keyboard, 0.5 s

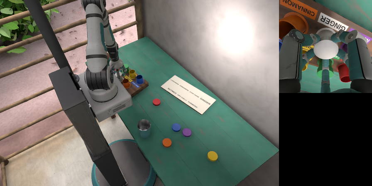R -248 1025 1071, 0 100 0, -20 0 98, 49, tips 0 -32 146, 31 -10 146, 20 27 146, -19 27 146, -30 -10 146. Base. Camera 1123, -6 76 65, 100 9 0

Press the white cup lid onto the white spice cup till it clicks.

> a1 f17 x15 index 0 1 0 middle -1 0 0 ring 0 0 1
